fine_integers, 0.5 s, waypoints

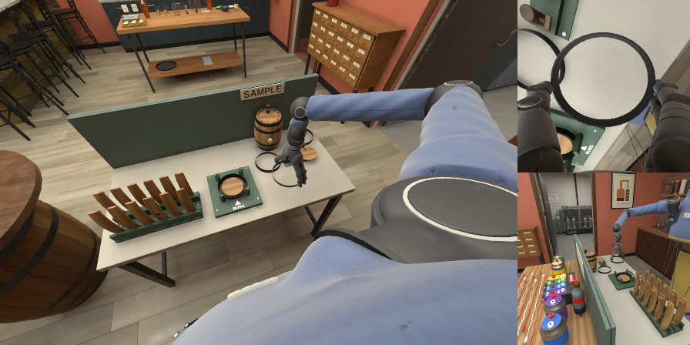R 584 -493 107, 0 1 -100, -99 -16 0, 152, tips 0 -97 173, 15 93 177, -15 94 175. Base. Camera 121 -48 890, 54 -30 -79, -50 -87 0
58363,-49256,10746,-23877,20375,80,15230,0,-9727,17348,1517,9259,17652,-1517,9353,17543,0,0,0

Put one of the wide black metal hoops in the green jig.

62887,-38173,13103,-22278,22115,130,15230,0,-7047,18208,1517,6359,18552,-1517,7951,18043,-9,0,1
